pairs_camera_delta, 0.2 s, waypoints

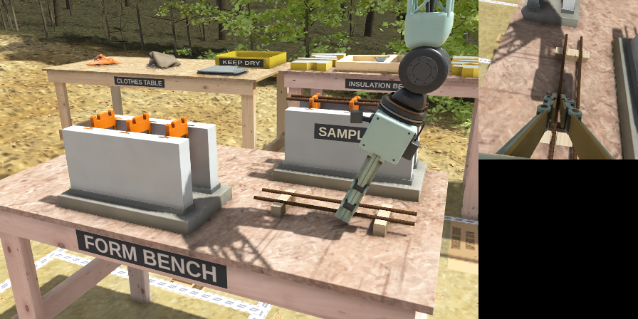R 237 110 1000, -32 83 46, 42 -31 85, 8. Base. Camera 1185, -3 -94 -33

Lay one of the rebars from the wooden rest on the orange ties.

position x=+0 y=-10 z=-3 rotation rx=+0.1 ry=+0.1 rz=+0.0 grip=-8 | base forward=+0 left=+0 turn_left=+0.0
